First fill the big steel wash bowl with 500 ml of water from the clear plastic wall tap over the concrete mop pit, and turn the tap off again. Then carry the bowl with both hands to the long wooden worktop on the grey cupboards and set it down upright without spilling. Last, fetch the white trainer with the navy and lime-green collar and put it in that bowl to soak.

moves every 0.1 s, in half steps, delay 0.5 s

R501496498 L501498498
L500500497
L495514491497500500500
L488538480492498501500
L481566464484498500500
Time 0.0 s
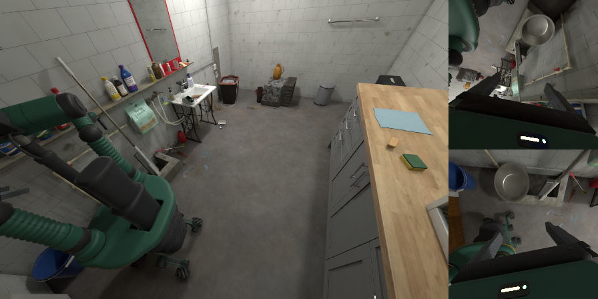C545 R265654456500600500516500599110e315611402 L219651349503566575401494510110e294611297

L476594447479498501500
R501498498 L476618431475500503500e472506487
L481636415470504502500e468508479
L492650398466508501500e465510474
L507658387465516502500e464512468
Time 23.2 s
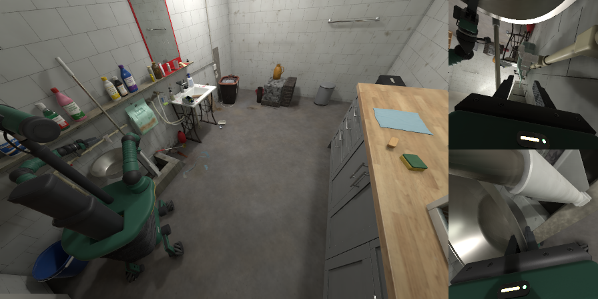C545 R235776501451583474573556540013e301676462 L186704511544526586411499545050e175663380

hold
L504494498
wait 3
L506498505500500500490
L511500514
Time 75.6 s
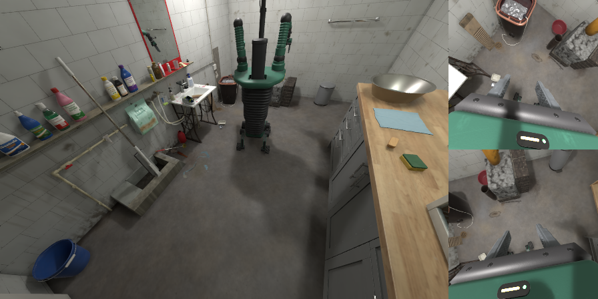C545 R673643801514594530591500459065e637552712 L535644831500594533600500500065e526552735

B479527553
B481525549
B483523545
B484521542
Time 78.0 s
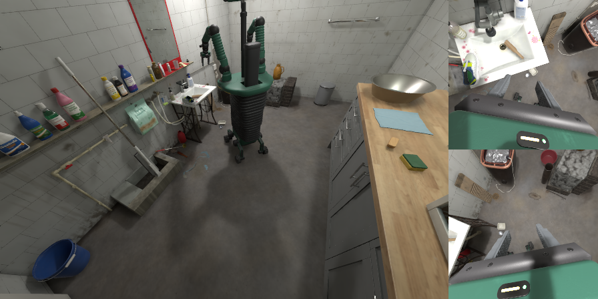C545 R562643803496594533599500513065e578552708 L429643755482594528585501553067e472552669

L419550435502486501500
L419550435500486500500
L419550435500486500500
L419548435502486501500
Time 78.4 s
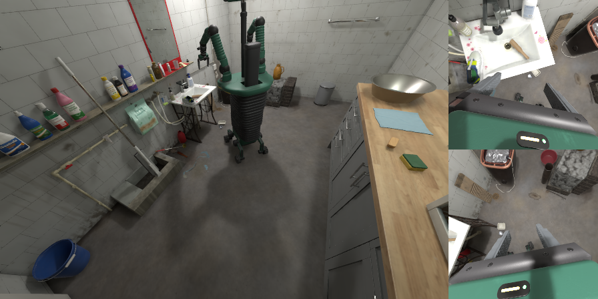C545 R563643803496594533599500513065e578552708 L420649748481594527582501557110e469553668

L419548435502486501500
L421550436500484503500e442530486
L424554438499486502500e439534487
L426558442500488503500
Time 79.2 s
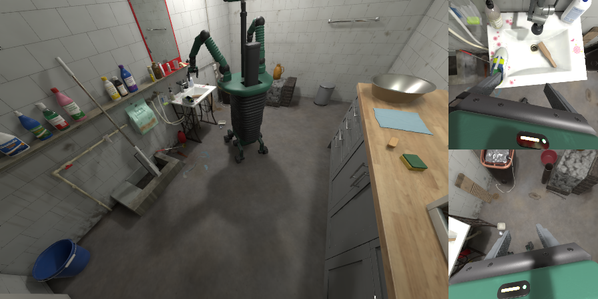C545 R562643803496594533599500513065e578552708 L386671722476594523569500573110e450560664

L466558472499500502500
L478538482
L492516494
hold
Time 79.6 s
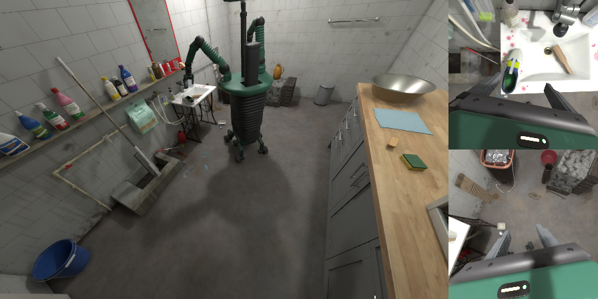C545 R562643803496594533599500513065e578552708 L371688710475594522564499576110e433573661

hold
hold
L501496498
L500502500
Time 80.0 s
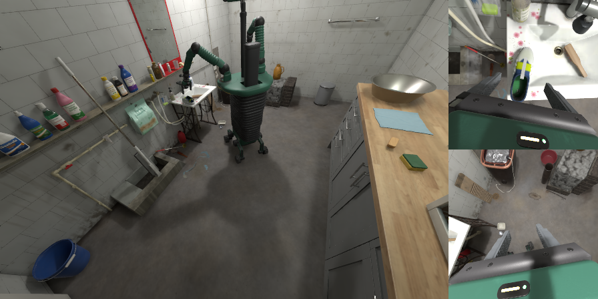C545 R562643803496594533599500513065e578552708 L364700705475594522564499577110e427579660

L499514504
L495530509
L489546514
L485558516
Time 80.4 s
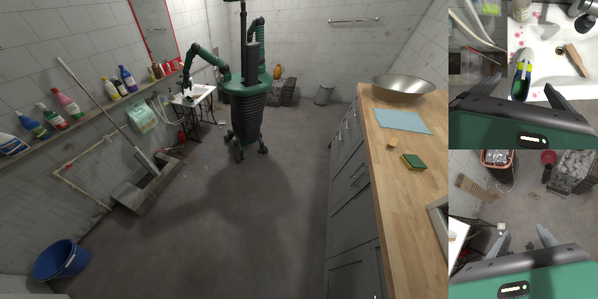C545 R562643803496594533599500513065e578552708 L364700705474594522564500577110e427580660

L485562516500498503500
L486560514
L484558513
L484558513
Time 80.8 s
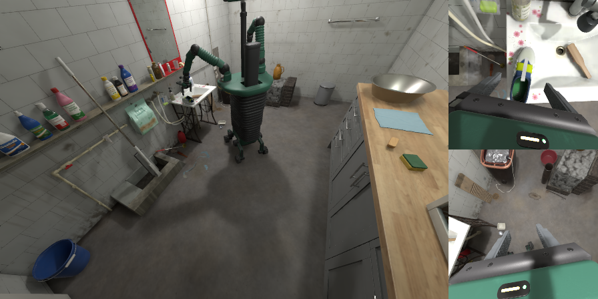C545 R562643803496594533599500513065e578552708 L363705707474594522564500576110e425582661

L486556514
L487546510
L492530507
L496516505
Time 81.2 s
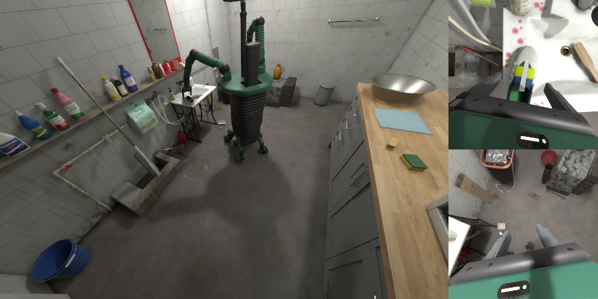C545 R562643803496594533599500513065e578552708 L359719710474594522564500577110e419593667

hold
hold
hold
L501496498500500500460
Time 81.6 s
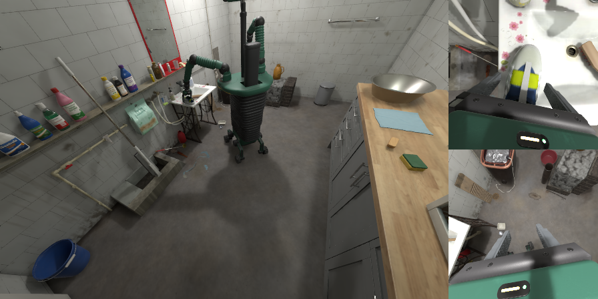C545 R562643803496594533599500513065e578552708 L356730713474594522564500577110e415604670

L501496498500500500460
L503496500500500500460
L503496500500500500460
L503496500500500500490
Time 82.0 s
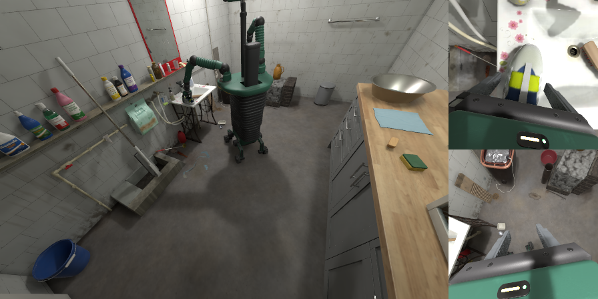C545 R562643803496594533599500513065e578552708 L355732713473594522564500577110e414607671

L503496500500500500490
L503496500500500500490
hold
hold
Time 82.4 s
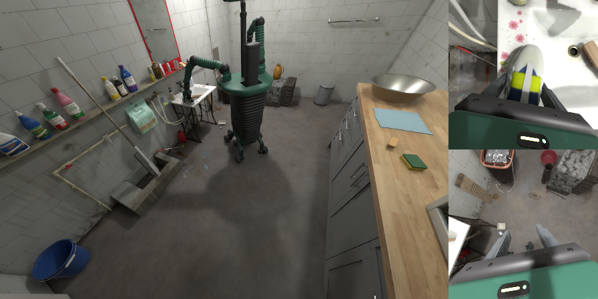C545 R562643803496594533599500513065e578552708 L355732713473594522564500577079e414607671

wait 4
L503494500
hold
L503494500
hold
hold
hold
L504480498
L508462496
L512434494
L519414495
L529404503500502500500
L540406514500504500500
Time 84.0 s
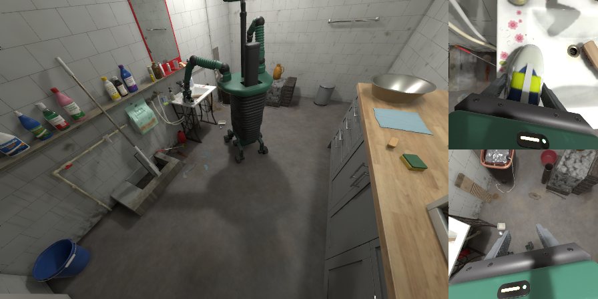C545 R562643803496594533599500513065e578552708 L355732713474594521564500577079e415606672

L554412531501506498500
L566418546501508498500
L571422552500510500500
L575424553498510499500
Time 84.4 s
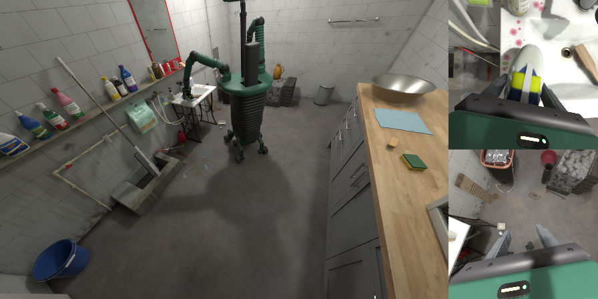C545 R562643803496594533599500513065e578552708 L358718713473594522564501577079e418596670

L577424555498510499500
L576424556501510498500e552454506
L576426556501510498500e552458503
L575426553500510500500e553462504
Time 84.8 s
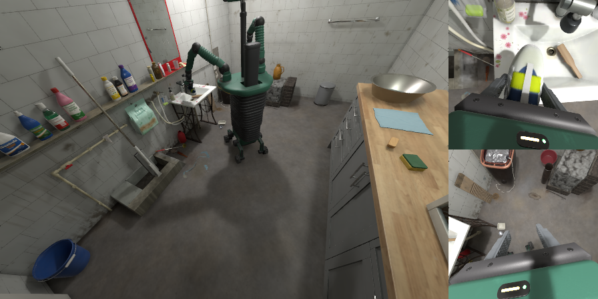C545 R562643803496594533599500513065e578552708 L371699721474594524568500573079e430577671

L577424555500510500500
L574424555500508500500
L576424556500510497500
L576424556500510497500
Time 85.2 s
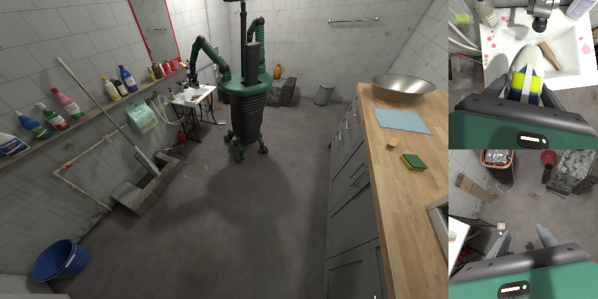C545 R562643803496594533599500513065e578552708 L384686731476594525572500569079e439569673

L574424555500510500500
L576426556500510500500
L576424556500510500500
L575426553500510500500
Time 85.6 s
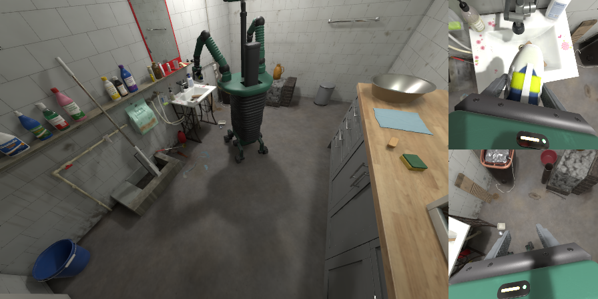C545 R562643803496594533599500513065e578552708 L399672742477594526576501565079e451561674

L571428552501508498500
L565434547501508498500
L551448536
L534464522500504500500
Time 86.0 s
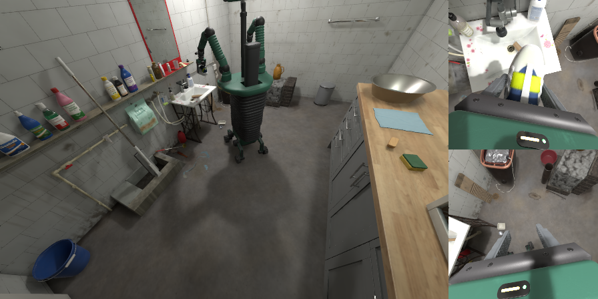C545 R562643803496594533599500513065e578552708 L414657753479594527581501559079e462556674

L515480510
L506492502
hold
hold
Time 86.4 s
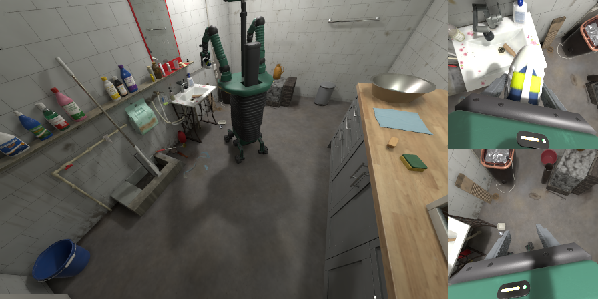C545 R563643803496594533599500513065e578552708 L428643764481594529584500554079e468554675

hold
hold
hold
L498496496
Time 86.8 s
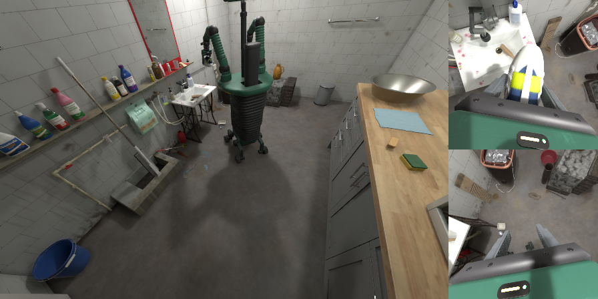C545 R563643803496594533599500513065e578552708 L431640766481594529585500553079e470554676

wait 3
B500499499
B501497496
B502494491
B502491485
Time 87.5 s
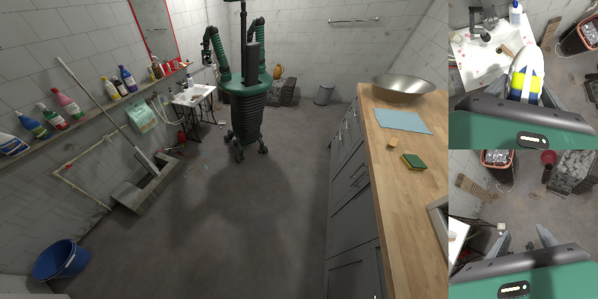C545 R563643803496594533599500513065e578552708 L431641766481594529585500553079e470554676

B503488480
B504484475
B504481470
B505478465
B506476460
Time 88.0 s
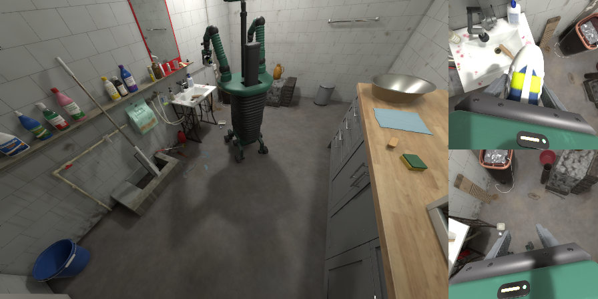C545 R565642803496594533599500512065e580552708 L433641768482594529585500552079e471554677

B506473456
B506470451
B507467447
B507464443
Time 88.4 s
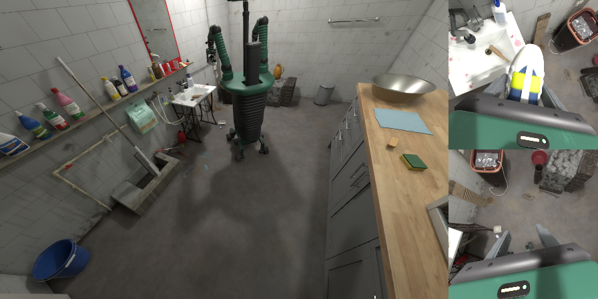C545 R581643805499594533600500504065e589552709 L447641779484594530589500546079e478554686

B508462439
B508460436
B508458433
B508456430
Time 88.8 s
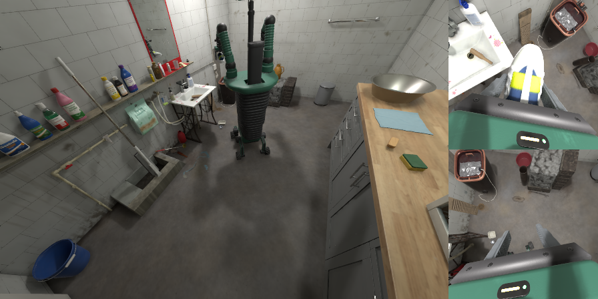C545 R611643804503594533600500491065e605552708 L474641797488594532594500533079e493554700

B509454426
B509453424
B509451422
B509450420
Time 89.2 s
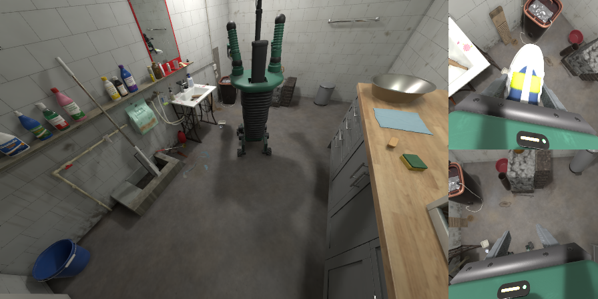C545 R651643797509594532596500473065e628552703 L515641815494594534599500516079e515554716

B510449418
B510448416
B509447415
B509447415
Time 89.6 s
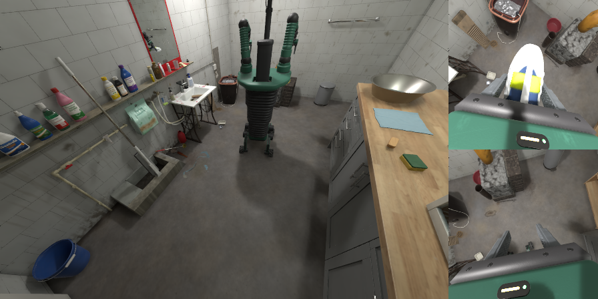C545 R702643775517594529587500450065e659552688 L575641827503594534600500491079e555554732

B510446414
B510446414
B510447415
B509447415
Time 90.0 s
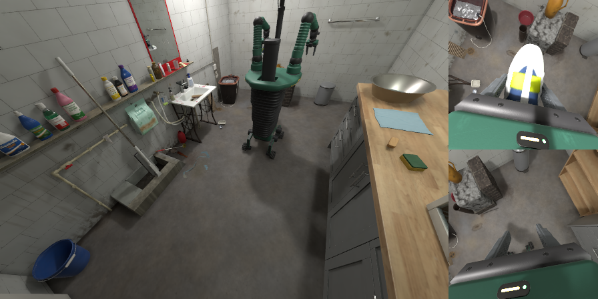C545 R741643747522594524573500432065e678552674 L629641824510594532595500469079e584554737

B509447415
B510448417
B510449418
B509450420
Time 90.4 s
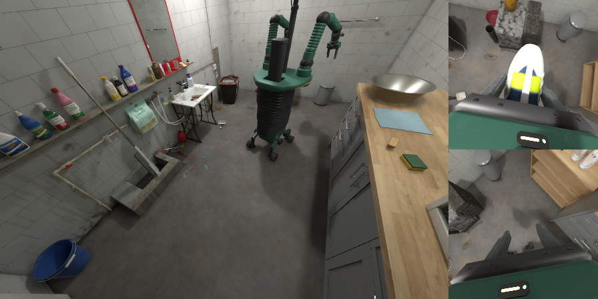C545 R778643702528594518553500415065e698552648 L690641806518594529584500445079e624554733

B509451422
B509453424
B508454427
B508456430
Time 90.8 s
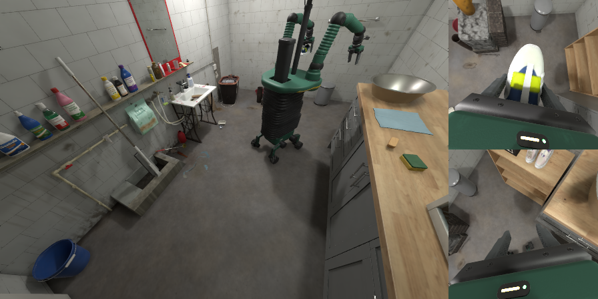C545 R802643650532594510530500405065e710552619 L743641774525594523567500426079e660554720

B508458433
B508461436
B508463440
B507465443
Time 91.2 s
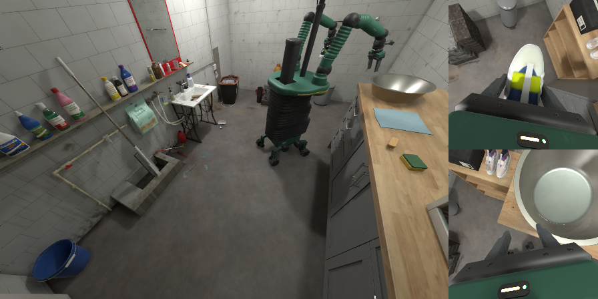C545 R812643598533594502506500400065e715552590 L784641732530594517547501412079e691554700

B507467447
B507470452
B506473457
B505476461
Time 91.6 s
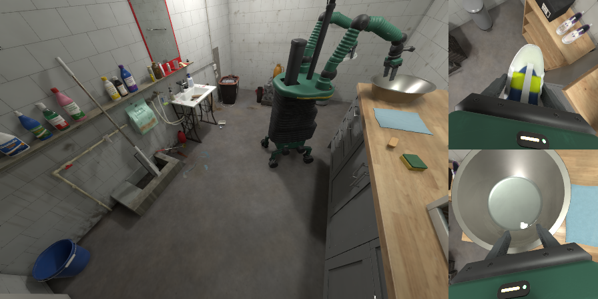C545 R809643547533594495483500401065e712552559 L812641684533594509526501403079e716554671

B505479465
B504482470
B503485476
B503488481
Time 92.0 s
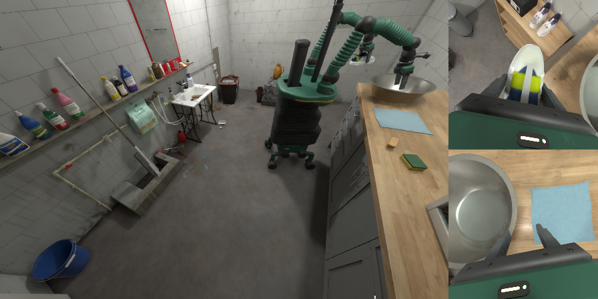C545 R801643517532594490470500405065e709552545 L824640652534594505512501401079e726554656

B502491485
B501494490
hold
hold
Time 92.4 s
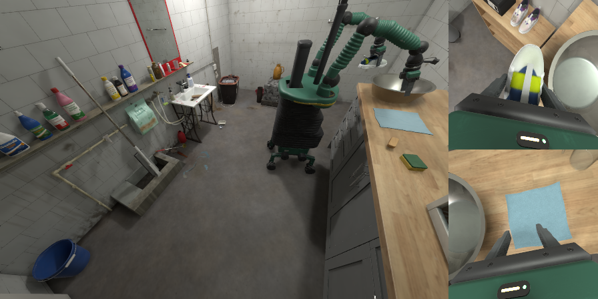C545 R793643495530594487459500409065e703552532 L830640626534594501501501400079e733554641

hold
L502498491500502500500
L504498473500506500500
L510498449500512500500
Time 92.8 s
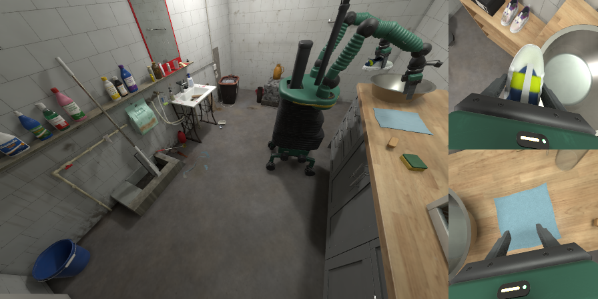C545 R788643486530594486455500411065e701552527 L831640615534594499497501400079e735554635

L515498427500516500500
L520500408500520500500
L524500394498522499500
L525500389498524499500
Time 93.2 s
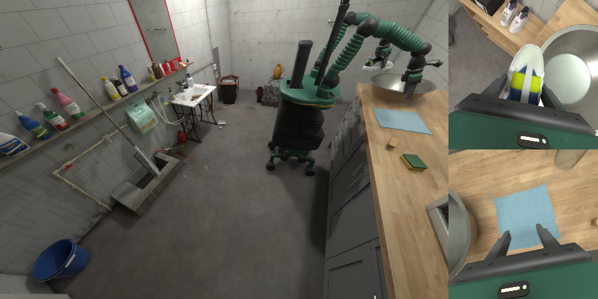C545 R788643486530594485455500411065e701552527 L832641615534594499496500400079e735554634

L525500389498524499500
L525500389498526499500
L524500391500524497500
L522506400500522497500
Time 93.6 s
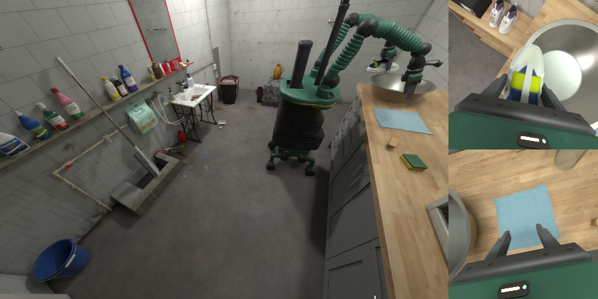C545 R788643486530594485455500411065e701552527 L835641601533594496485501401079e742557633

L519516413498520499500
L513532436498516499500
L510546459498510499500
L505558481e525528492
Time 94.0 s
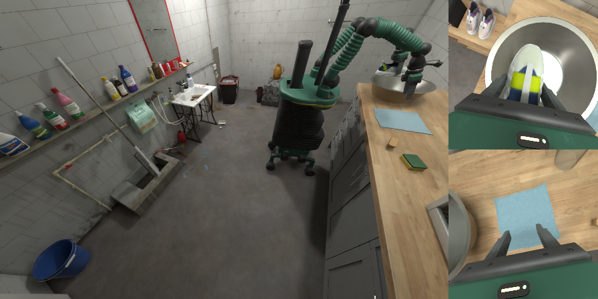C545 R788643486530594485455500411065e701552527 L841642578532594490468500405079e754564626

L501568496e521524499
L497574503e518520499
L496574505e518520497
L496566502e517522495
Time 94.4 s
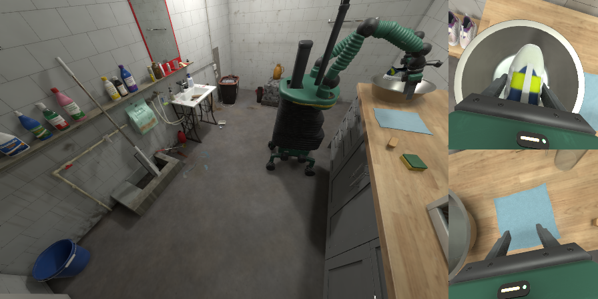C545 R788643486530594485455500411065e701552527 L845646559530594485455501411079e763573618

L497554503
L497540503
L496524502
hold
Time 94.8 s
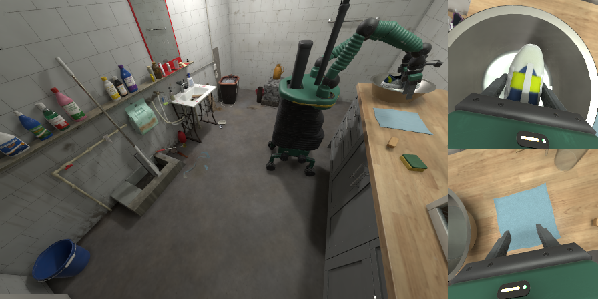C545 R788643486530594485455500411065e701552527 L846661556530594484454500411079e767577616

hold
hold
L499496502
hold
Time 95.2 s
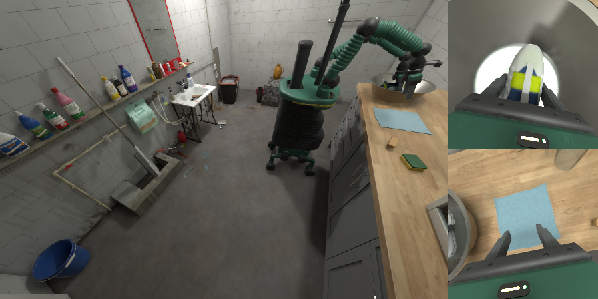C545 R788643486530594485455500411065e700552527 L846674557530594484454500411079e770581616

L499502502
L497504503
L497506503
L499506502
L497506500
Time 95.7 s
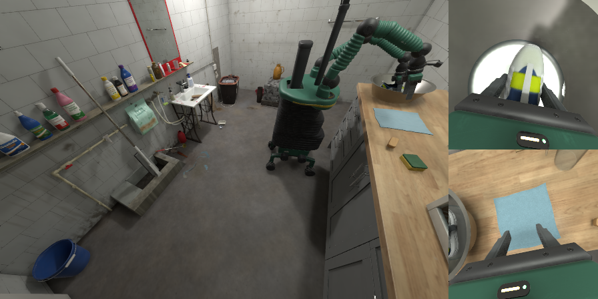C545 R788643486530594485455500411065e700552527 L846675557530594484454500411079e770582615

L497506500
L497508500
L499508502
L499496502
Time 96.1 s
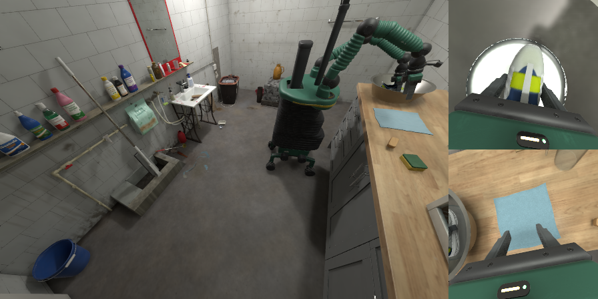C545 R788643486530594485455500411065e701552527 L846677557530594484454500411079e771582615

hold
hold
hold
hold
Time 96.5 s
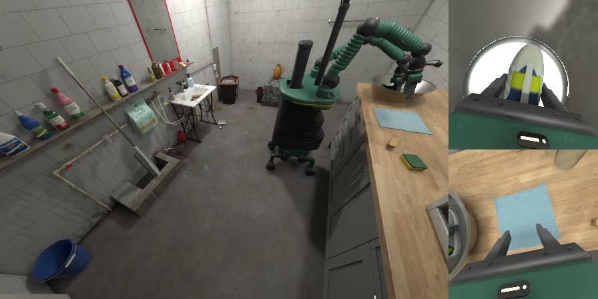C545 R788643486530594485455500411065e701552527 L846678556530594484454500411079e771583615

hold
L497498500500500500527
hold
hold
